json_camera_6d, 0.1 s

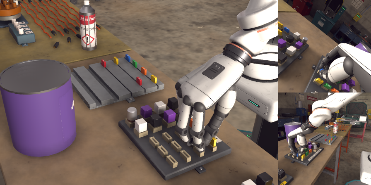R 142 109 774, -7 87 48, -85 20 -49, 1, tips 21 56 176, 33 78 178, 9 78 177, -14 61 79, -31 60 72. Base. Camera 532, 2 -85 -52
{"arm": {"position": [0.142, 0.109, 0.774], "rotation": [0.529, 0.440, -0.725, -0.845, 0.202, -0.495], "gripper": 0.001, "thumb": [0.021, 0.056, 0.176], "index": [0.033, 0.078, 0.178], "middle": [0.009, 0.078, 0.177], "ring": [-0.014, 0.061, 0.079], "little": [-0.031, 0.060, 0.072]}, "base": [0.000, 0.000, 0.000]}

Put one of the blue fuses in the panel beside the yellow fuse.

{"arm": {"position": [0.142, 0.113, 0.777], "rotation": [0.529, 0.442, -0.724, -0.846, 0.205, -0.493], "gripper": 0.000, "thumb": [0.022, 0.055, 0.176], "index": [0.033, 0.079, 0.178], "middle": [0.009, 0.079, 0.177], "ring": [-0.015, 0.060, 0.079], "little": [-0.031, 0.060, 0.072]}, "base": [0.000, 0.000, 0.000]}
